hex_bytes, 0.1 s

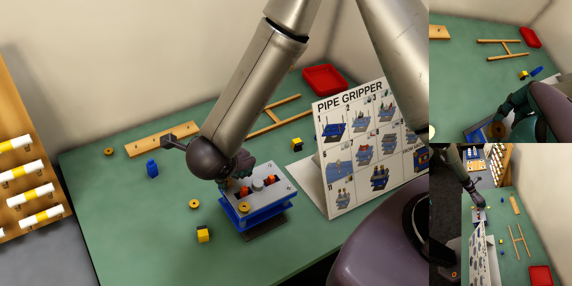R 28 681 517, -1 100 0, 46 0 89, 8, tips 11 30 123, 19 61 125, 7 44 67, -10 40 59, -21 40 54. Camera 807, 0 73 68, 100 0 0

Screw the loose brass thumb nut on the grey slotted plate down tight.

8038097FE8007F8A95FFF8057DC8197FF81B8108008007E780180C7F7800800800
